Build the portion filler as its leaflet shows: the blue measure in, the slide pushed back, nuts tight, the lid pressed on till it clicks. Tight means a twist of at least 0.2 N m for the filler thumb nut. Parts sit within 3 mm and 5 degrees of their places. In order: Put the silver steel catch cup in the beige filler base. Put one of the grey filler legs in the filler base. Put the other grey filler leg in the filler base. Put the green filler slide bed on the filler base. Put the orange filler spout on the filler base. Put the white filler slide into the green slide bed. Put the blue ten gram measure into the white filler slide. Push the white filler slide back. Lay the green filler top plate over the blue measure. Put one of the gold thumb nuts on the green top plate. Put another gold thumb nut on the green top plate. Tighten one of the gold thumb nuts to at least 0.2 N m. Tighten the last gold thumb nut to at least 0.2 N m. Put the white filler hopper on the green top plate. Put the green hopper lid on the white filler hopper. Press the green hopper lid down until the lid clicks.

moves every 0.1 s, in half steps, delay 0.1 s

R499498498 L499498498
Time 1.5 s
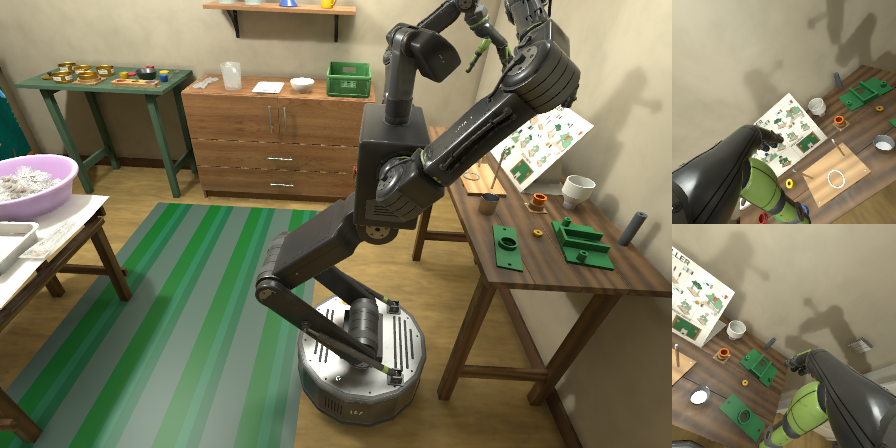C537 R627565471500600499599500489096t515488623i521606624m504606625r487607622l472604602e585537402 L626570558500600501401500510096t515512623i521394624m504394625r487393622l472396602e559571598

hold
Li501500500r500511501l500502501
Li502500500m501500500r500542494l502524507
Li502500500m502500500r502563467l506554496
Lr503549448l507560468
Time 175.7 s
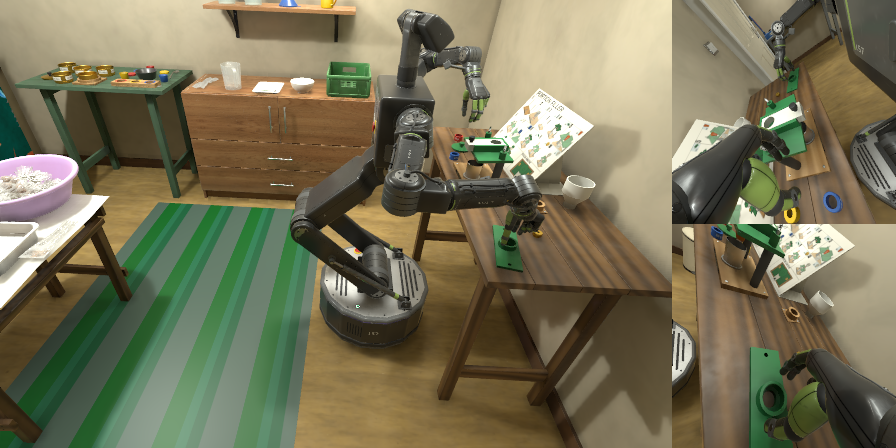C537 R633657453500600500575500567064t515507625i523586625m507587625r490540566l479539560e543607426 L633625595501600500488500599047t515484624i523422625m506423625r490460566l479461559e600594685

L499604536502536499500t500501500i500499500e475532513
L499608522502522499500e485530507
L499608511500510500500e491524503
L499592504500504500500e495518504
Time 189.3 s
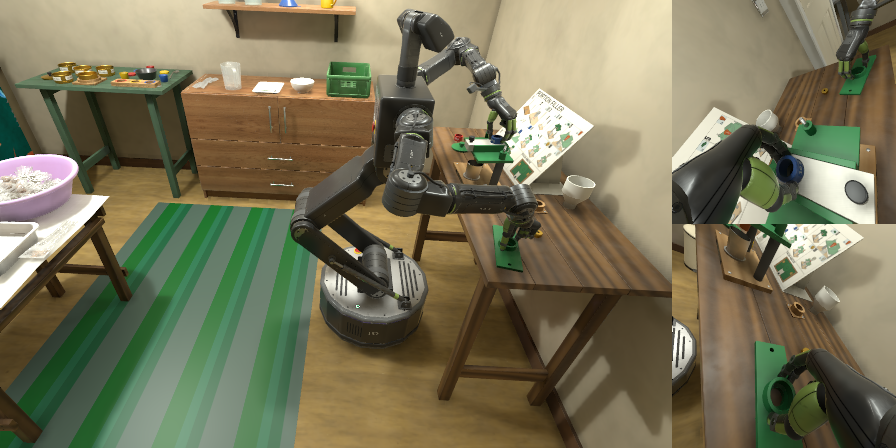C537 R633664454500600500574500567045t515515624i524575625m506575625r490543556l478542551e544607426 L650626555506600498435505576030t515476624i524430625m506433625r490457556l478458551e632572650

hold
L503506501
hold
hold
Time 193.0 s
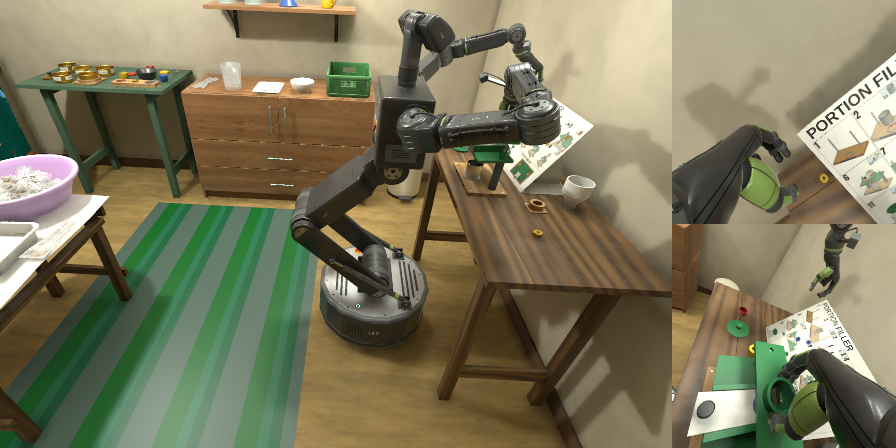C537 R651615555501600501556499583045t514515624i524575625m506575625r490543556l478542551e624576459 L712611648498600502400498509038t515480625i524426625m507427625r490460566l478461560e619583671

L518614502501496497500
L506620500
Rt503517497 L501618497
L499614496499500498500
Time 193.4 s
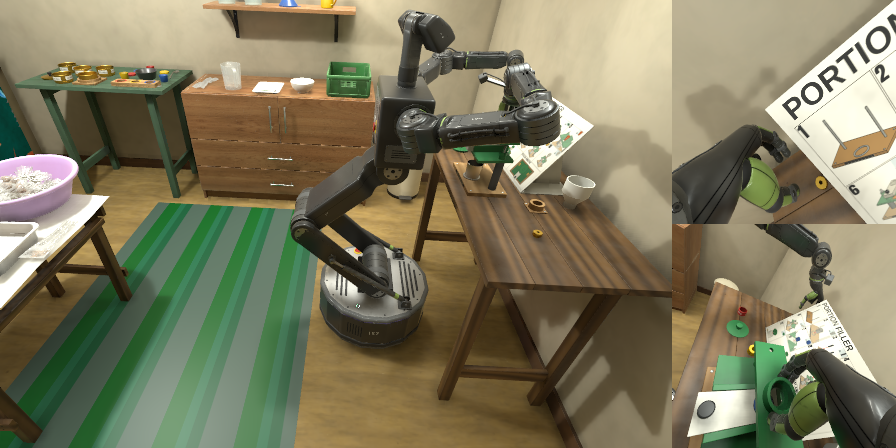C537 R650615555501600501556499583045t514515624i524575625m506575625r490543556l478542551e624576459 L716637649499600502400499506038t515480625i524426625m507427625r490460566l478461560e619592673

L496606495
L497580497e503526501
L497552499e507510496
Re499498503 L499524498e505506496
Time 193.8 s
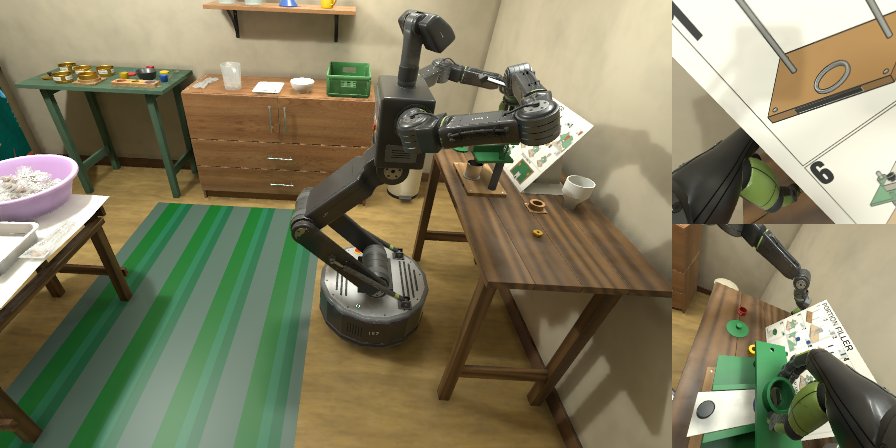C537 R650615554501600501556499583045t516515624i524575625m506575625r490543556l478542551e624576459 L716657648500600501400500507038t515480625i524426625m507427625r490460566l478461560e620598673

hold
Rt500517497i498490498m501493498
hold
hold
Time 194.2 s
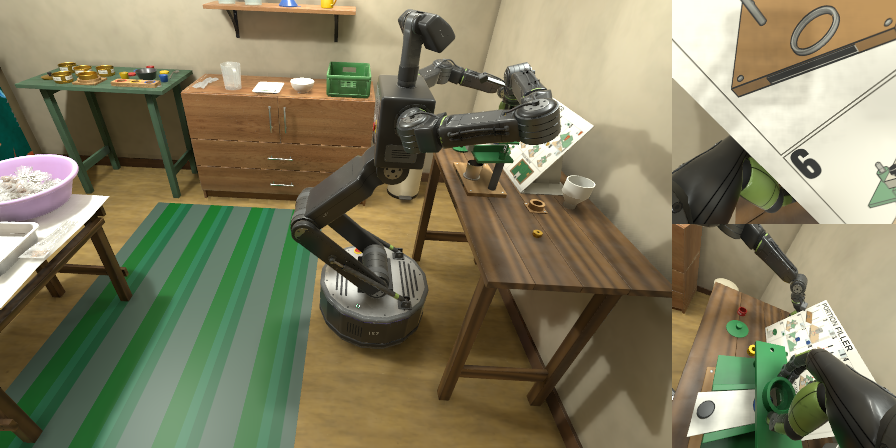C537 R650615554501600501556499583045t515515624i523575625m507575625r490543556l478542551e624575459 L716660648500600502400500507038t515480625i524426625m507427625r490460566l478461560e620599673

hold
hold
L497496497
R496498495 L496494495
R496498493 L496494495
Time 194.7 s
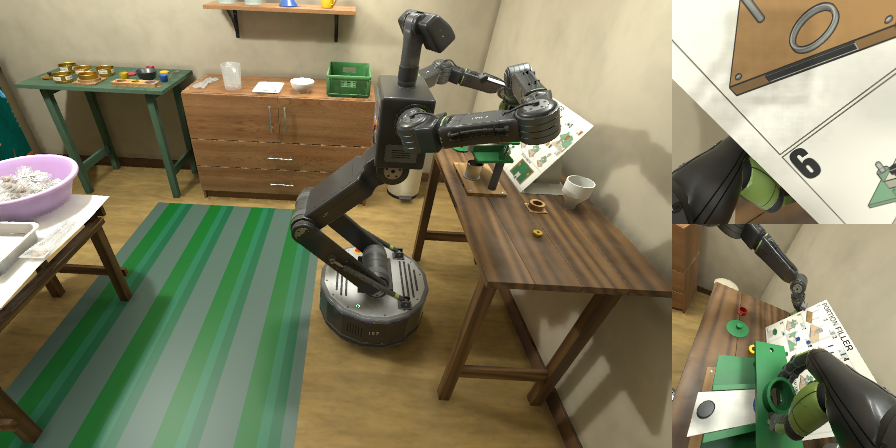C537 R650615554501600501556499583045t515515624i523575625m507575625r490543556l478542551e624575458 L716659648500600501400500507038t515480625i524426625m507427625r490460566l478461560e620599673

hold
hold
hold
R497504497499502503500
R495508497499504503500
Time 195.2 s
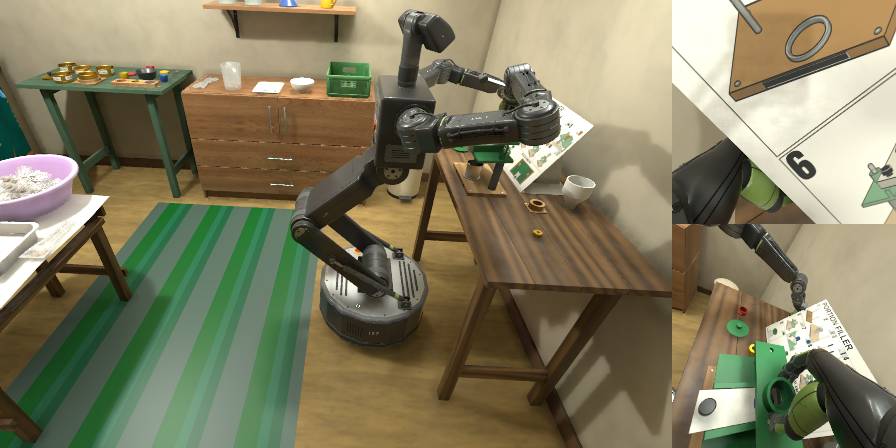C537 R650615554501600501556499583045t515515624i523575625m507575625r490543556l478542551e623576458 L716659648500600502400500507038t515480625i524426625m507427625r490460566l478461560e620599673

R495506497
R497504497500500500500
R497506497
R497510499
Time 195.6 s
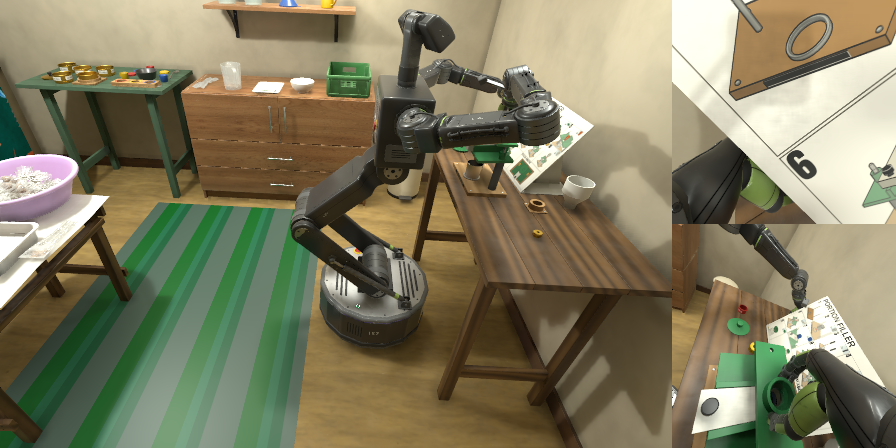C537 R650617554500600500557500582045t515515624i523575625m507575625r490543556l478542551e624576458 L716659648500600502400500507038t515480625i524426625m507427625r490460566l478461560e620599673

R497512499
R497510499
hold
hold
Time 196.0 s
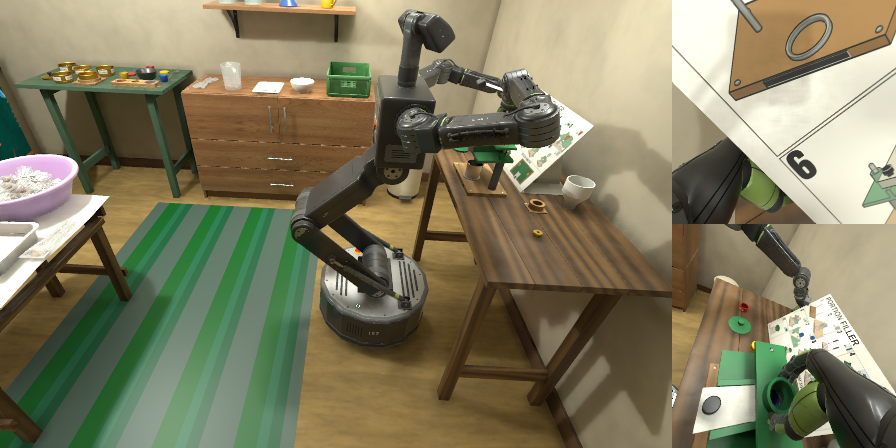C537 R650620554500600500557500582045t515515624i523575625m507575625r490543556l478542551e624577458 L716659648500600502400500507038t515480625i524426625m507427625r490460566l478461560e620599673

hold
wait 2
R499510498
R499520498
R497518499
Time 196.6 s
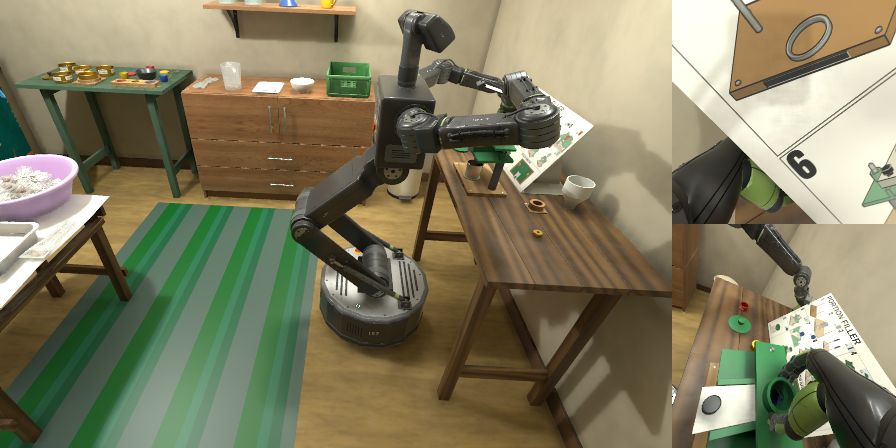C537 R650622554500600500557500582045t515515624i523575625m507575625r490543556l478542551e624579458 L716659648500600502400500507038t515480625i524426625m507427625r490460566l478461560e620599673

R497508499t501513498i500493499m499494498
Rt500505500i500498500m500498500
Rt500499500i500501500m500501500
Rt500497500i500504500m501504500
Rt500496500i500505500m501506500
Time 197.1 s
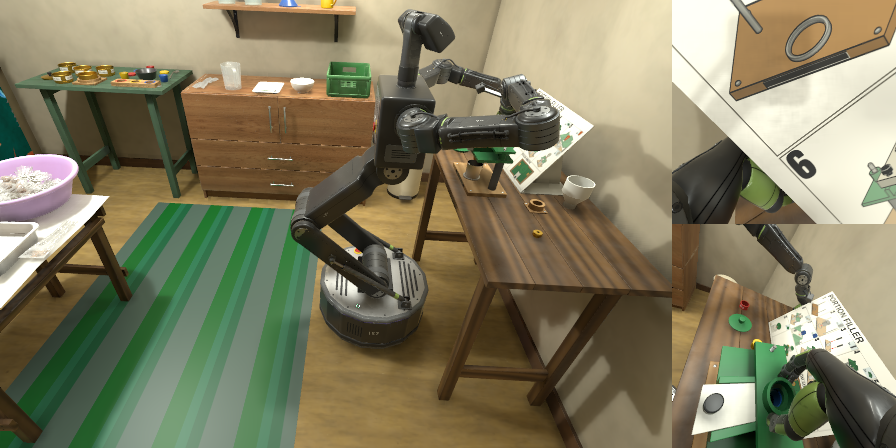C537 R650623554500600500557500582048t515513624i524576625m507576625r490543556l478542551e625579458 L716659648500600502400500507038t515480625i524426625m507427625r490460566l478461560e620599673

Rt500494500i500509500m500509501r500500503l500498504
Ri500509500m499509501r500499504l500499503
R497500499i500508500m499508501r500498507l501498505
Rt500501500i500501500r500499504l500500503
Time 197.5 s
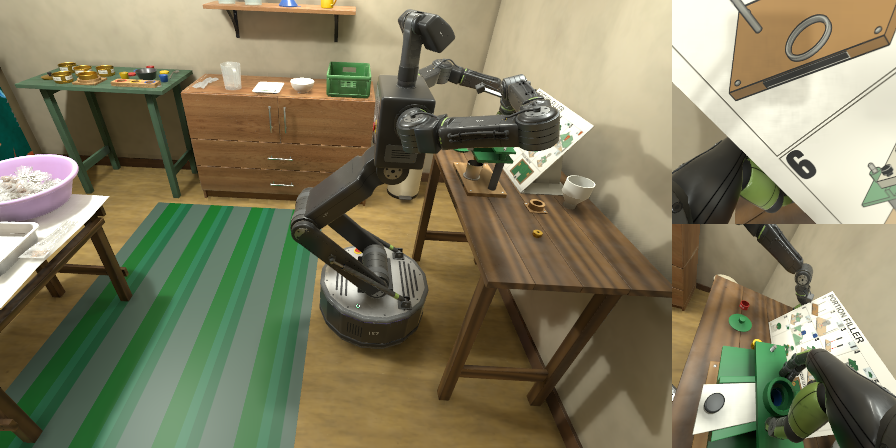C537 R650623554500600500557500582062t515508624i524585625m506583625r490542559l478541554e625579458 L716659648500600502400500507038t515480625i524426625m507427625r490460566l478461560e620599673

Ri500498500r500501503l500500503
R497496499r500500502l500500502
R497480499r500500502
R501460496l501500501
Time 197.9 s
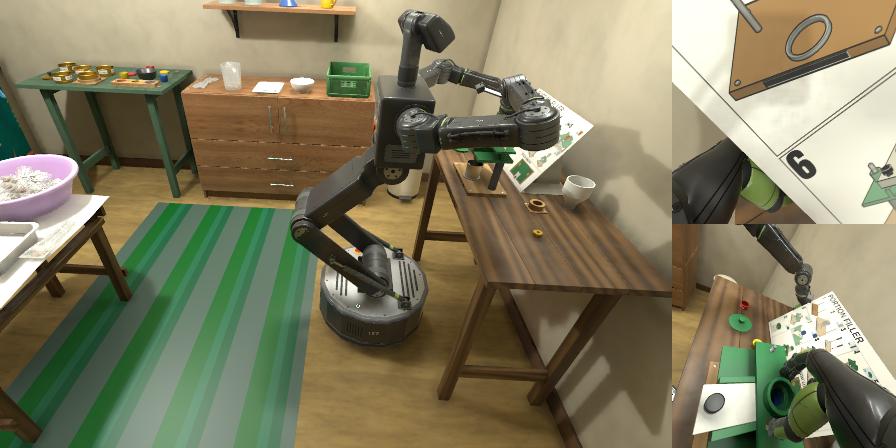C537 R650622554500600500557500582062t515509624i524585625m506588625r490541564l478540558e625578458 L716659648500600502400500507038t515480625i524426625m507427625r490460566l478461560e620599673

R509450478500498500500m500498500r500499501l501500501
R523454454500496500500t500506500i500494500m500494500r500499501l501499502e478496474
R541484427500492500500t500511500i500488500m500488500r500499501e473520456
R553516408500490500500i500493500m500488500e471544446
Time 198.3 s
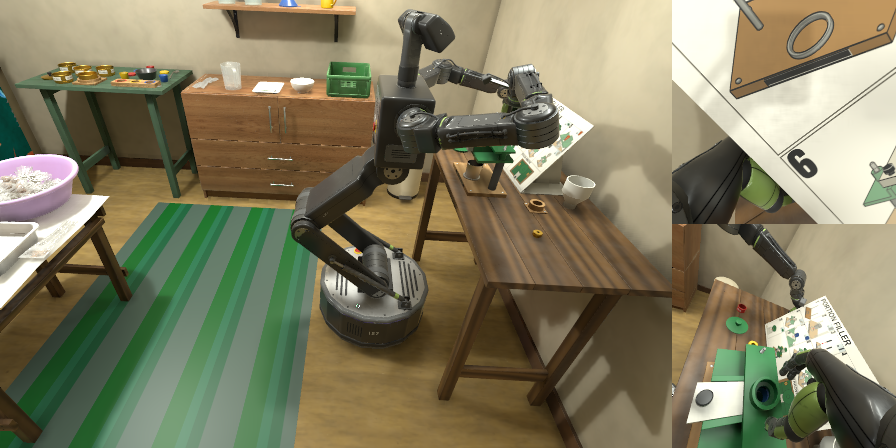C537 R653614547500600500555500583055t515512624i524581625m506584626r490540566l479539559e620579452 L716659648500600501400500507038t515480625i524426625m507427625r490460566l478461560e620599673

R557538401500490500500t500503500i500495500m500495500e469554445
R553546400500490500500t500503500i500498500m500496500e470552453
R544552399500490500500i500497500m500498500l500500499e467548458
R534552396500490500500t500502500i500499500l500500499
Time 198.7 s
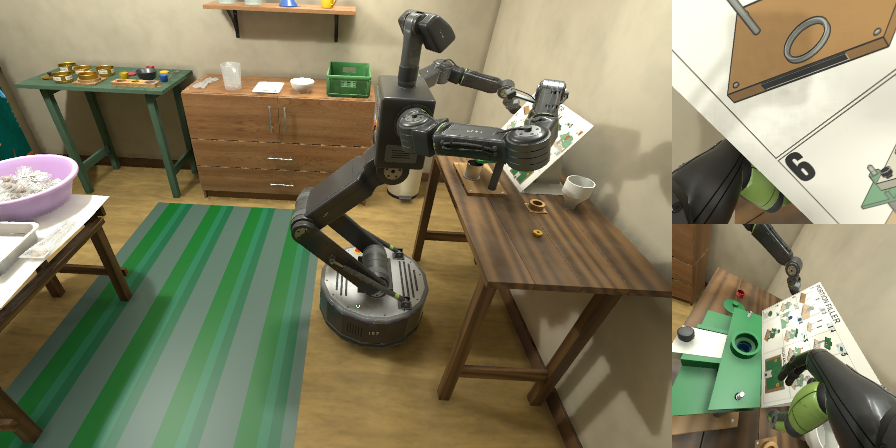C537 R665622526499600500548500587040t515519624i524574625m506575626r490540566l479539560e613590441 L716659648500600502400500507038t515480625i524426625m507427625r490460566l478461560e620599673

R523554393499490498500t501505499i500497500m500497499r500500499
R512554391499490498500t501500500i500501500m500499500r500501500
R499552391500490500500t500499500i500501500l500500501
R490552389498490501500m500501500r500500501
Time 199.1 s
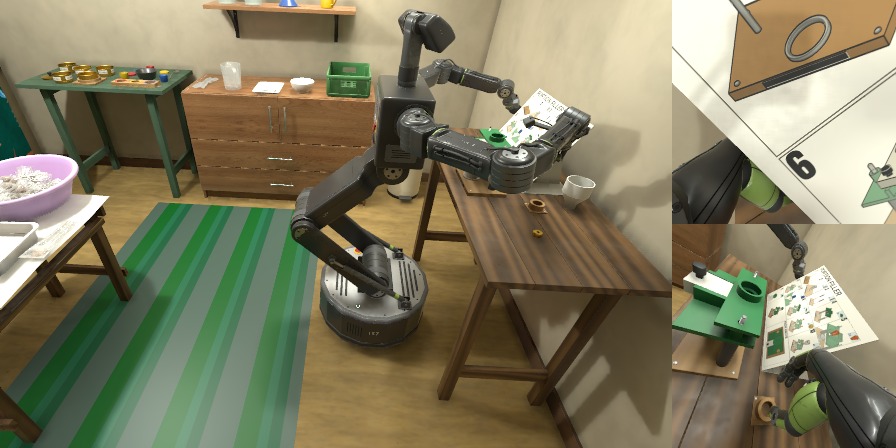C537 R669635502499600501542500591035t515522624i524572625m506572625r490540566l479539559e602599433 L716659648500600502400500507038t515480625i524426625m507427625r490460566l478461560e620599673

R482554390497490499500e444516472
R477554394497490499500
R475560401499490498500
R479564412500492500500
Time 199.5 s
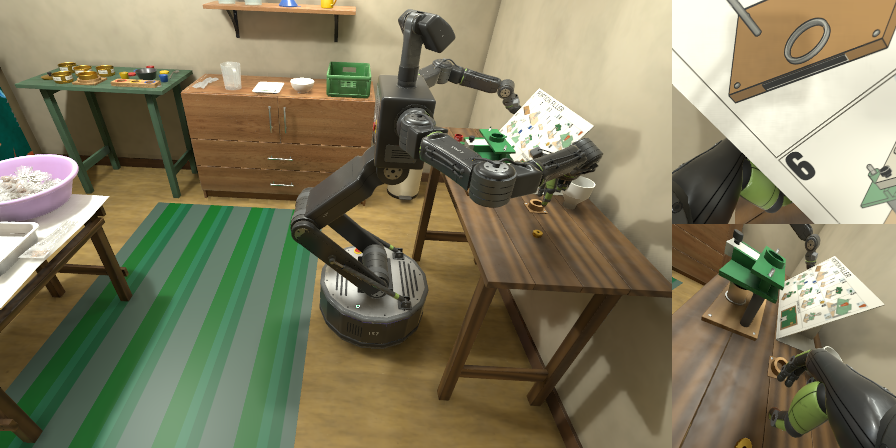C537 R664649476500600500534500594037t515521624i524573625m506573625r490540566l479539560e589603427 L716659648500600502400500507038t515480625i524426625m507427625r490460566l478461560e620599673

R487558441498494501500
R492544471
R497524491
R497506499
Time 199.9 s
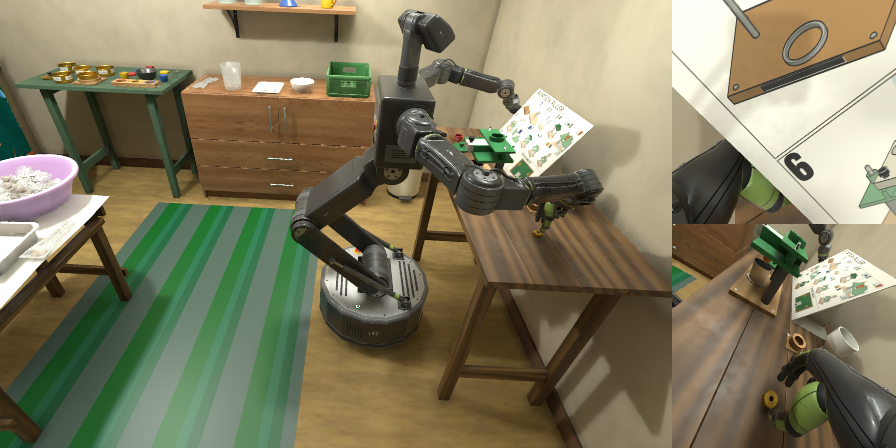C537 R662659468499600500531500595037t515520624i524573625m506573625r490540566l479539560e586606426 L716659648500600502400500507038t515480625i524426625m507427625r490460566l478461560e620599673

hold
hold
hold
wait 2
R499498504
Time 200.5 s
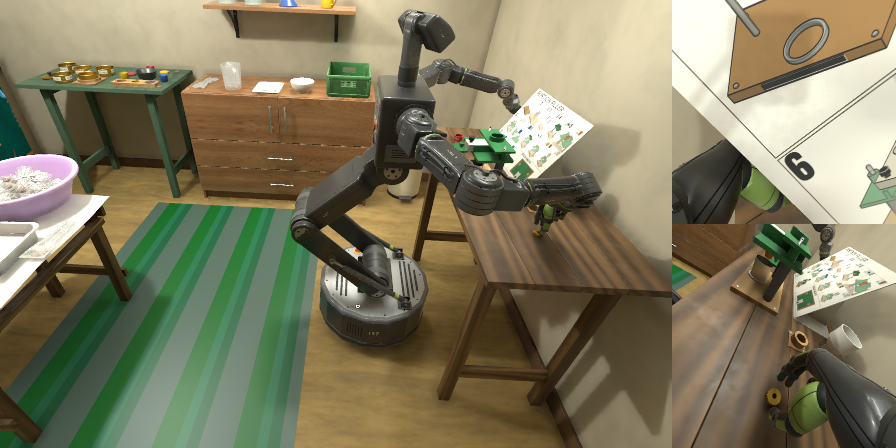C537 R662659468499600499531501595037t515520624i524573625m506573625r490540566l479539560e586606426 L716659648500600502400500507038t515480625i524426625m507427625r490460566l478461560e620599673

hold
hold
hold
R498510501
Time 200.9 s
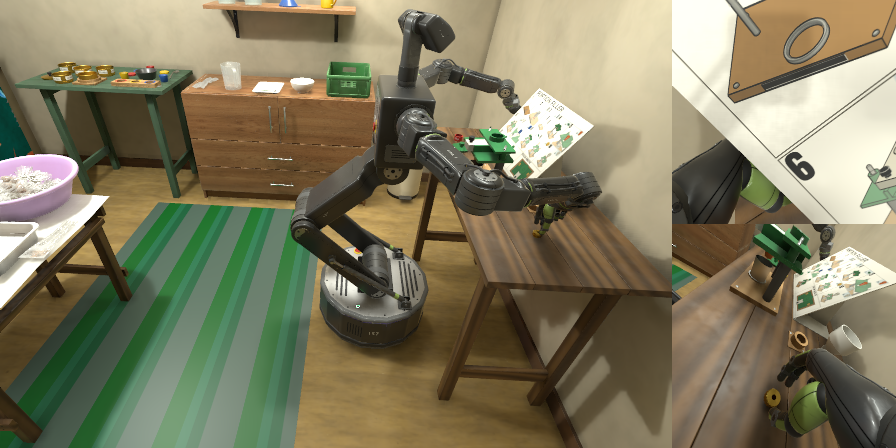C537 R662659468499600499531501595038t515520624i524573625m506573625r490540566l479539560e586606427 L716659648500600502400500507038t515480625i524426625m507427625r490460566l478461560e620599673

R499524503
R501530502502498499500t500505500i500498500m500498500r500500499l500500499
R500526500i500496500m500496500
R498516501t500505500i500495500m500495500
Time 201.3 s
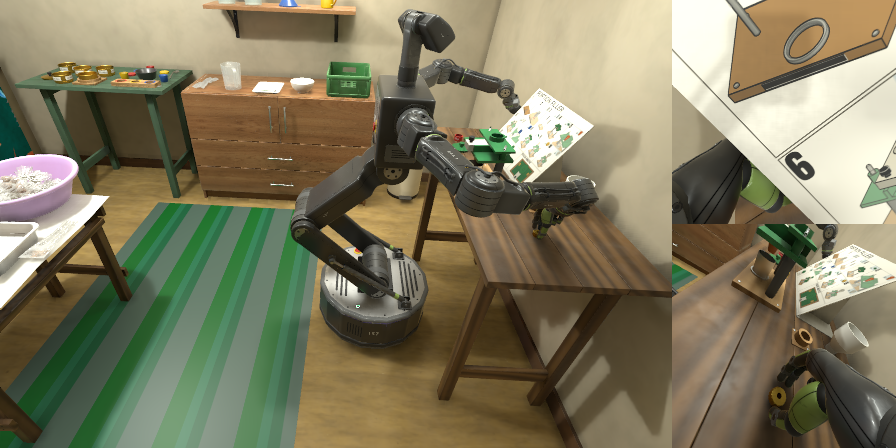C537 R663665468499600500530500595032t515524624i524571625m506571625r490540566l478539559e587608427 L716659648500600502400500507038t515480625i524426625m507427625r490460566l478461560e620599673

R498506501t500504500i500495500m500495500
R498502501499500498500t500504500i500495500m500495500r500500501
Rt500505500i500495500m500495500
Rt500505500i500495500m500495500
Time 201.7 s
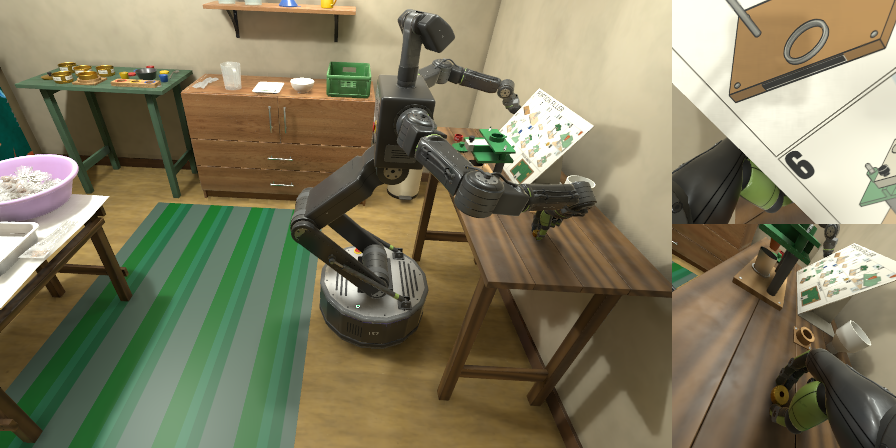C537 R663665468500600500531500595024t515525625i524565625m506565625r490540566l478539559e587608427 L716659648500600502400500507038t515480625i524426625m507427625r490460566l478461560e620599673

Rt500506500i500495500m500495500
Rt500502499i500500499m500495500
Rt499504499i500498500m500499500
Rt500510498i499496499m500498499r500500499
Rt500517496i499493498m500496497r500500497l501501498
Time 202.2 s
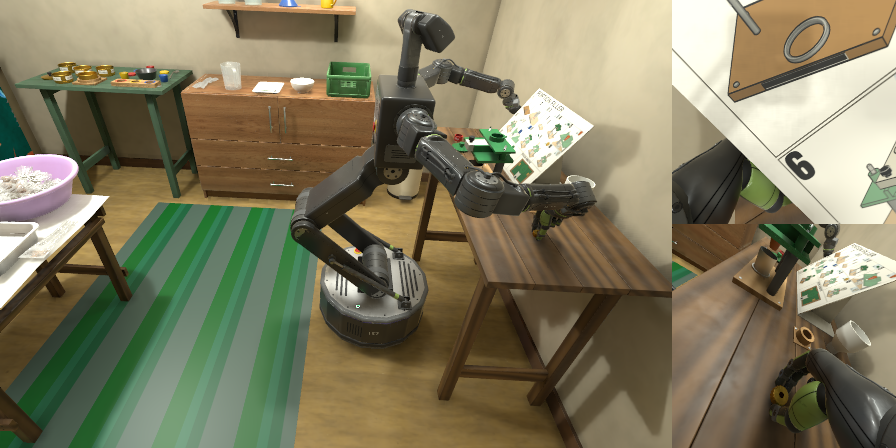C537 R663665468500600500531500595021t516525625i524563626m506561625r490540566l478539559e587608427 L716659648500600502400500507038t515480625i524426625m507427625r490460566l478461560e620599673

Rt501521494i499491497m500494496
Rm500494497r500500497l501501497
Rt501518495r500500497
R496498501r500500497l500500498
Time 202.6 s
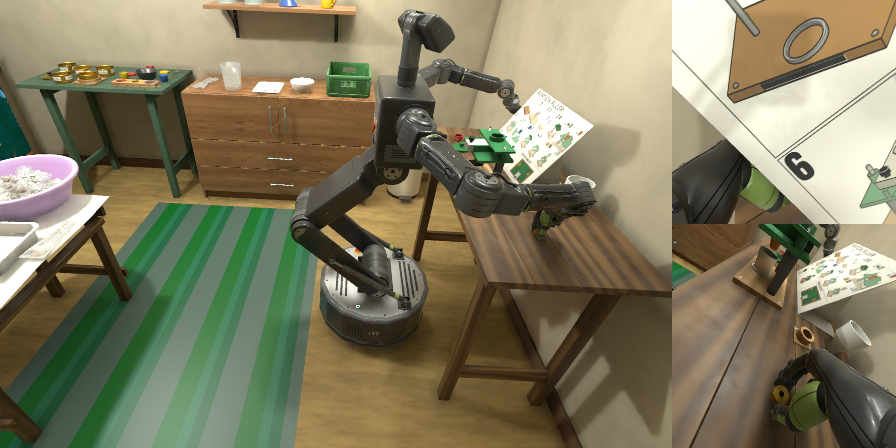C537 R663665468500600500531500595019t515527625i524562625m507561624r490540562l479540556e587608427 L716659648500600502400500507038t515480625i524426625m507427625r490460566l478461560e620599673

R496492501r500500497l500500498
R498476501
R499456503t502513497i498494498m499495498r500500497l500501498
R496432514500492500500l500501498
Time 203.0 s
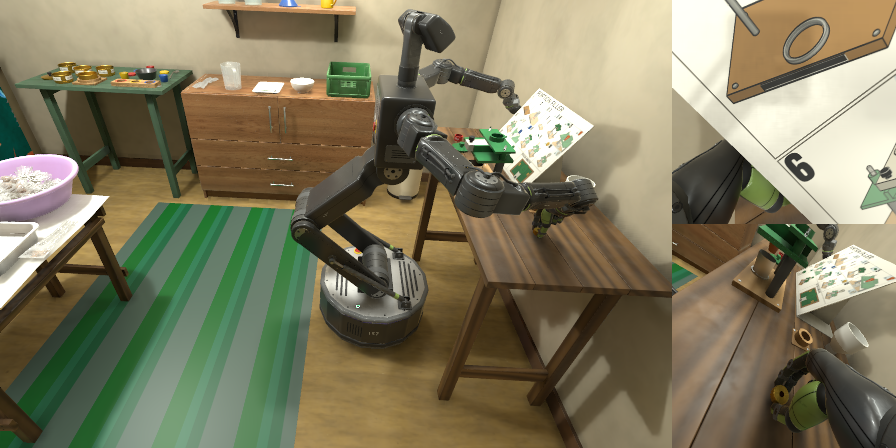C537 R663661469500600500530500595019t515527625i524562625m506561625r491540559l479540554e586607427 L716659648500600502400500507038t515480625i524426625m507427625r490460566l478461560e620599673

R492416526500484500500t503513497r500501498l500501498e516478503
R487412544500474500500t502514497i499492498l500501498e525476506
R485418556500468500500t502513497i499493498m500496499r499501499e537478515
R484426566500462500500t501514497i499492498r499501499
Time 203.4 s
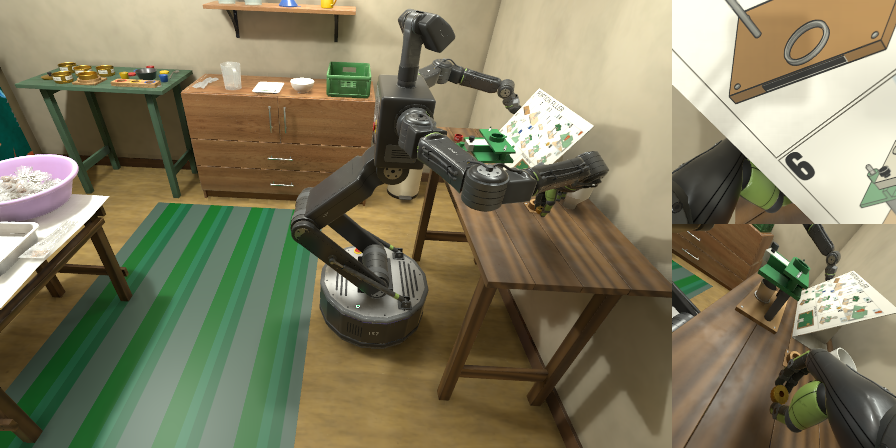C537 R661643477501600500513500599019t516528625i524563626m506561625r490541557l478542551e591602428 L716659648500600502400500507038t515480625i524426625m507427625r490460566l478461560e620599673

R482434572501456502500t501514496m500495498
R479440577501452502500r500502499
R479444581500452500500t502515496i499491497m500494497
R477446584500452500500i499490497m500493497e568474545
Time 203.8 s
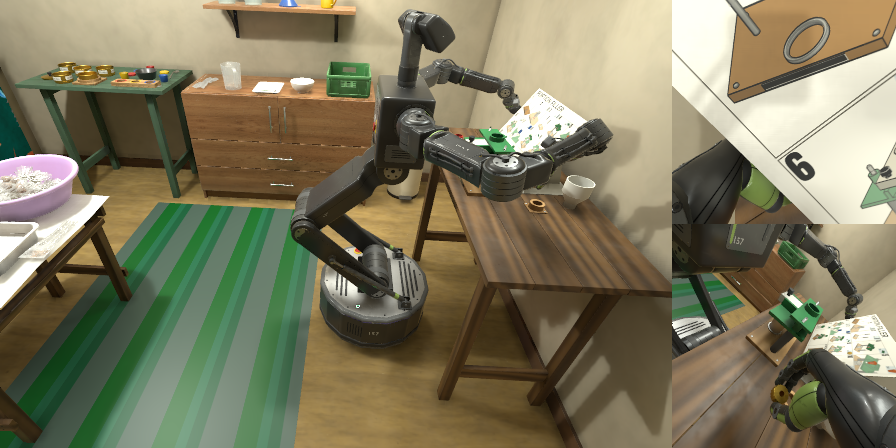C537 R657630494500600500478500598019t515528625i524563626m506561625r490543556l478542551e604598434 L716659648500600502400500507038t515480625i524426625m507427625r490460566l478461560e620599673

R477448584500450500500e568470551
R477452584500450500500m500494498e568474557
R478454585501448502500e569474567
R478456585500448500500
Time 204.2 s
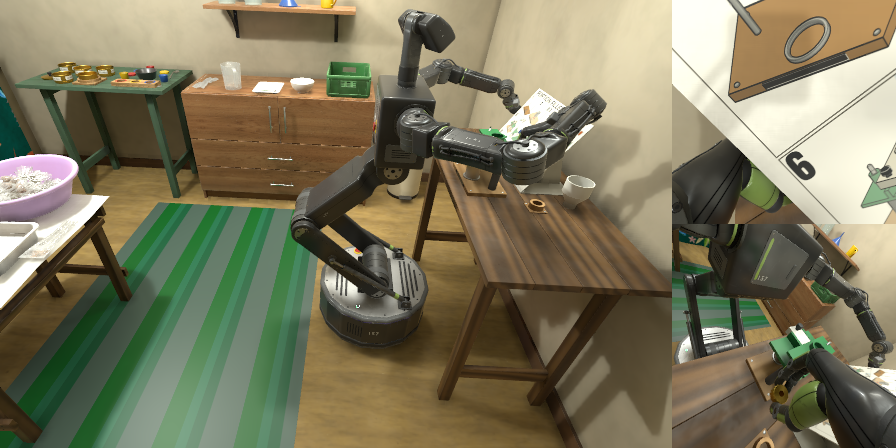C537 R653619513500600499443501582019t516528625i525563626m506561625r490543556l478542551e619592446 L716659648500600502400500507038t515480625i524426625m507427625r490460566l478461560e620599673

R478462585500448500500
R478472579502452499500t502517495m499493497
R481486568502460499500
R487504542500474500500
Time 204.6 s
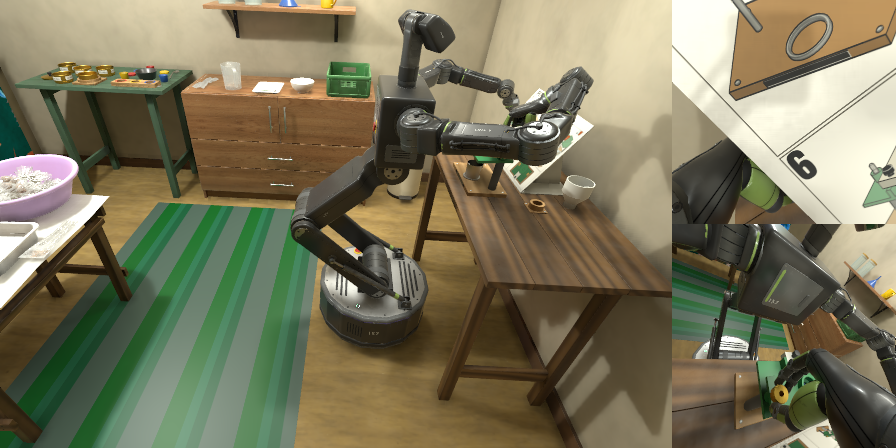C537 R649614530501600500418501557019t516528625i525563626m506561625r490543556l478542551e631589463 L716659648500600502400500507038t515480625i524426625m507427625r490460566l478461560e620599673

R492518522500486500500i498490497e515504525
R496516506e504502507
hold
hold
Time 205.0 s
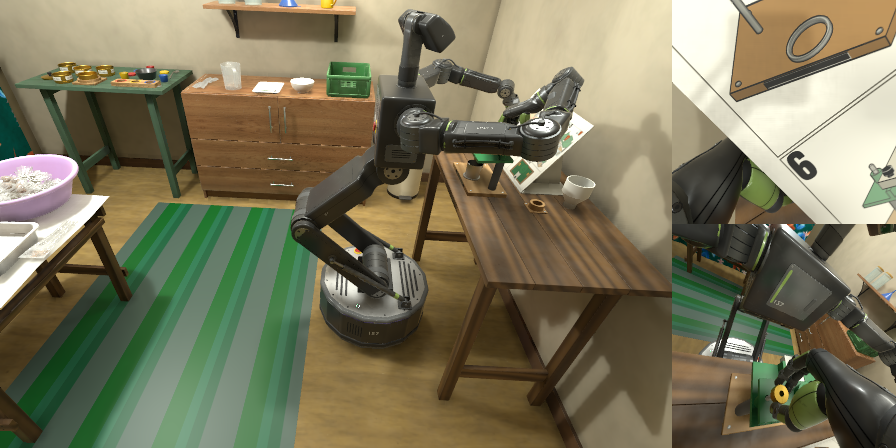C537 R649617533501600499414501551019t516528625i525563626m506561625r490543556l478542551e632589465 L716659648500600502400500507038t515480625i524426625m507427625r490460566l478461560e620598673

hold
hold
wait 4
R496498495
hold
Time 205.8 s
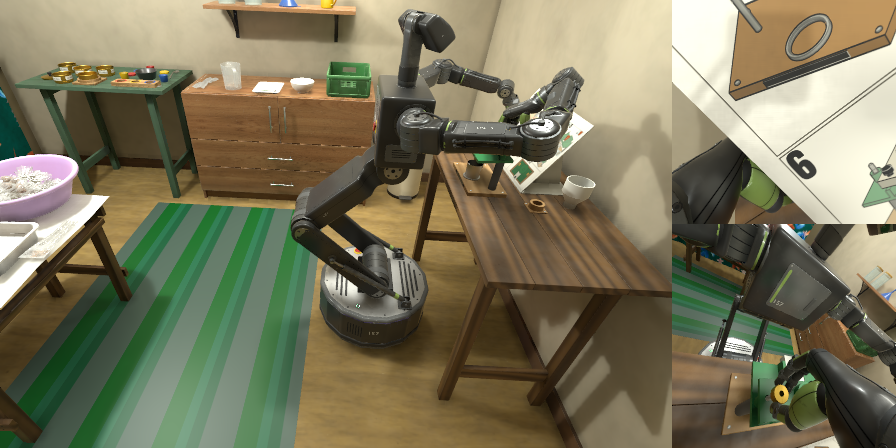C537 R649617533501600499414501552019t516528625i525563626m506561625r490543556l478542551e632589465 L716659648500600502400500507038t515480625i524426625m507427625r490460566l478461560e620599673

hold
hold
R497506497 L497510499
R497514497 L496524499t500497500i500503501m500503501
